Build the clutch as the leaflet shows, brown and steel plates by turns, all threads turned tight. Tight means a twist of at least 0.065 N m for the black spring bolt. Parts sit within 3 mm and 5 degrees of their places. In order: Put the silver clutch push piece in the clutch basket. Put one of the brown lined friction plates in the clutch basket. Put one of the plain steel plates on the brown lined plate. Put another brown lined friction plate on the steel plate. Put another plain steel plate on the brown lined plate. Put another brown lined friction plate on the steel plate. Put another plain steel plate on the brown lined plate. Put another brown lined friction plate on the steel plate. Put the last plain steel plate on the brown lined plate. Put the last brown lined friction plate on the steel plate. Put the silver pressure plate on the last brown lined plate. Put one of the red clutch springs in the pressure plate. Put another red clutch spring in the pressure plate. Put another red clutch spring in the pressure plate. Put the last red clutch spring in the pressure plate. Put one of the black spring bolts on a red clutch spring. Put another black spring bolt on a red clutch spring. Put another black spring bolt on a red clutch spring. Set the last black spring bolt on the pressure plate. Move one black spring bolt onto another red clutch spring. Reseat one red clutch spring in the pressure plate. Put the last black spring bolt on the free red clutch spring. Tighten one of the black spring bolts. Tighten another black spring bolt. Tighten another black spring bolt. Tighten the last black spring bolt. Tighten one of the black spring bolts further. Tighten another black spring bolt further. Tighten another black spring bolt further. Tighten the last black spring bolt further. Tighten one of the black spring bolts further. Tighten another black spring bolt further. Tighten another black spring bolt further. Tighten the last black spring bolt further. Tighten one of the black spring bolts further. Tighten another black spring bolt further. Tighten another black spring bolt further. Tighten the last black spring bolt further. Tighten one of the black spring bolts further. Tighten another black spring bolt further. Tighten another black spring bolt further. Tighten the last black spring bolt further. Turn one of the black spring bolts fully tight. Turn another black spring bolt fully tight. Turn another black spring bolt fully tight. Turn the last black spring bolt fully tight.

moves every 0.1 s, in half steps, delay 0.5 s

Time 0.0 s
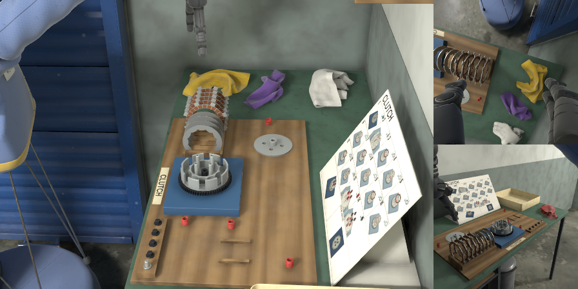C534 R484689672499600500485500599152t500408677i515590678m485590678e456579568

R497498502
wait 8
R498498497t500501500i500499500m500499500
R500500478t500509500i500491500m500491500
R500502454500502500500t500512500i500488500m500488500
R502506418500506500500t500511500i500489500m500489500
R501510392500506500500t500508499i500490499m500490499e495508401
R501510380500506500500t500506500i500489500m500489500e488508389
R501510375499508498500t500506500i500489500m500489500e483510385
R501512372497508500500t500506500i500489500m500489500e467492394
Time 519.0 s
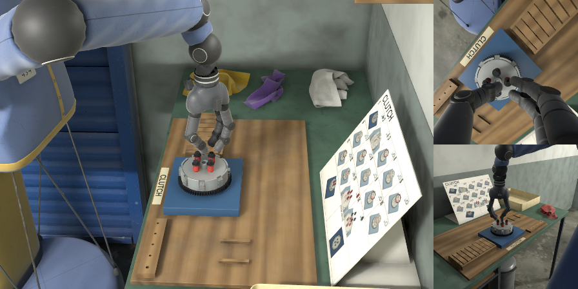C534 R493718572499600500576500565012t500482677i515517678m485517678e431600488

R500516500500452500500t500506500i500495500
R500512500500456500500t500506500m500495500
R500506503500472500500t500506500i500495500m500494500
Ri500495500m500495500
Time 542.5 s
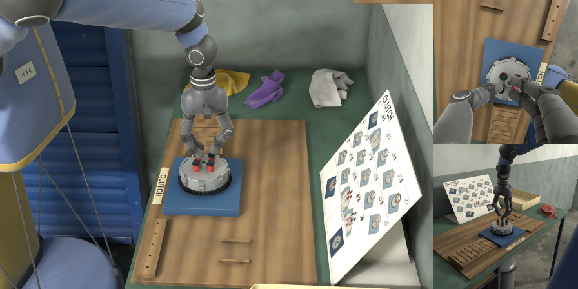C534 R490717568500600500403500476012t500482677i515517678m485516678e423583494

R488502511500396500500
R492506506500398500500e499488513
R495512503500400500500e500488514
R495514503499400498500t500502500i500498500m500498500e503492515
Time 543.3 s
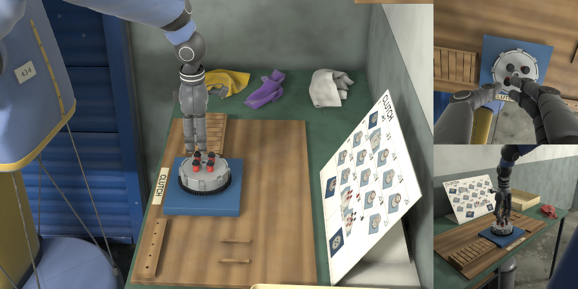C534 R485718574500600501520501402012t500482677i515517678m485516678e422574503

Rt500503500i500498500m500499500
Rt500504498i500498498m500497498
Rt500507496i500495497m500494497
R500498503500518500500e508528473
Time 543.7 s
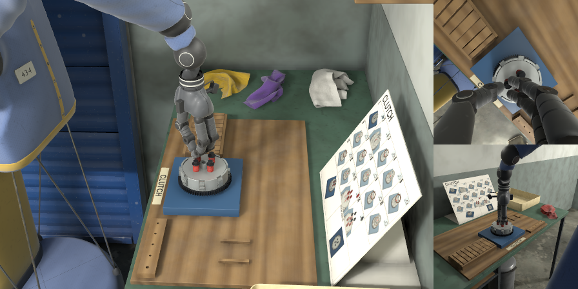C534 R484722574500600500578500437003t500487677i515512678m485512678e422572506

R501498504500556500500t500508497i500494498m500492497e520574435
R502498503500586500500t500507497e524580432
R503498500500600500500t500508497i500494498
R502498503500604500500t500510496i500493497m500490496
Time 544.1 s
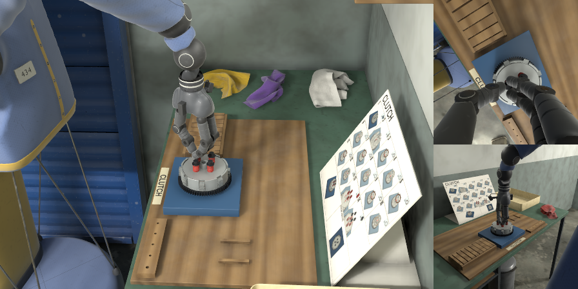C534 R484722574500600500582501442000t500489676i515510678m485512678e422572506

R502498503500606500500t500511495e509524484
R501498502500604500500
R500498500500602500500
R502498499500604500500e505522487
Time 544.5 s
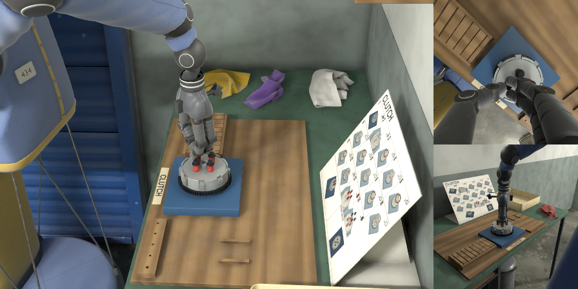C534 R484722574500600501543501410000t500489676i515508677m485511678e426584496

R500498500500604500500t500505497i500497498m500494497
R500500500500604500500e506522488
R499502498500604500500t500504499i500498499m500495498
R499502498500602500500e508524487
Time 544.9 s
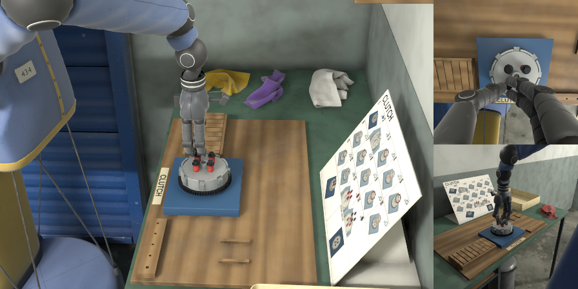C534 R485722574500600501470501405000t500490676i515508677m485511679e427589493

R499504498501602502500
R497504500501602502500e505524487
R497506500500604500500
R496506501500602500500t500506498i500497499m500494498e505520489
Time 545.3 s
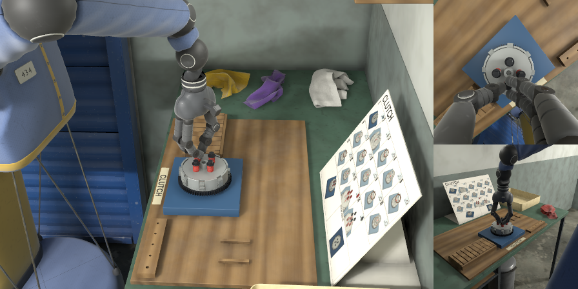C534 R486722573501600500413501451000t500489676i515508677m485511678e428593491

R496504501500598500500t500507497i500496498m500493497e500506493
R496504501500594500500e498502494
R494504502500596500500t500508496i500495498m500492497
R494504502502598499500e501522484
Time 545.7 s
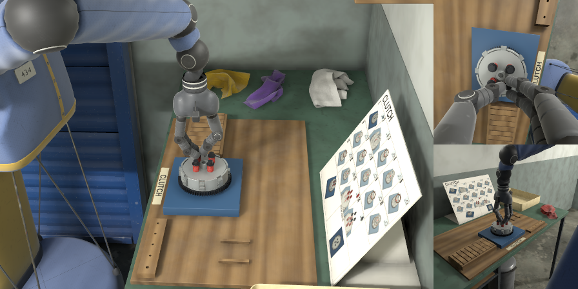C534 R486722573500600500402500521000t500489676i515508677m485511678e429596489

R494504502502598499500
R495504503503598500500e504522488
R495504503501596502500
R496502505500598500500
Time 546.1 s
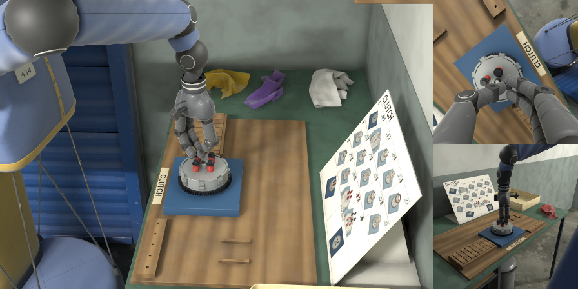C534 R485722572500600499439501580000t500490676i515508677m485511678e429598488

R496502505500600500500e504520492
R496502505500598500500t500509497i500497499m500492497
R497500507500584500500t500508497i500499500m500493497e504512495
R499496506500548500500t500502498i500505501m500498498e500496503
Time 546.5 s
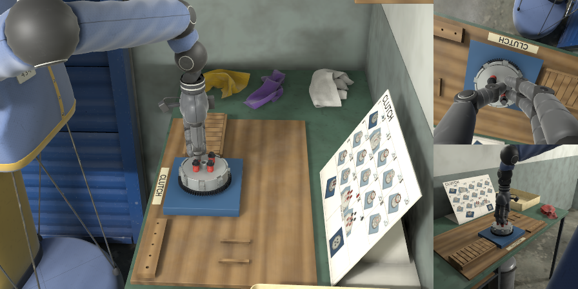C534 R484722572500600500505500600000t500490675i515506676m485510678e429601485

R499490506500504500500t500495501i500512503m500504500e491470511
R501484504500460500500t500491501i500515503m500507500e486460515
R502478503500432500500i500516504e485466510
R502478503500418500500t500495501i500511503m500504500e487476506
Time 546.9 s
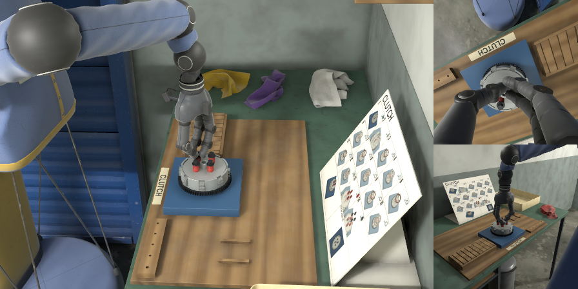C534 R484722572500600500566500575000t500491675i515502675m485510678e430604484

R503482500499414498500i500503501e489480505
R503488500499412498500e492482506
R501492502500412500500e499500498
R502494503498412501500i500499500e502506496
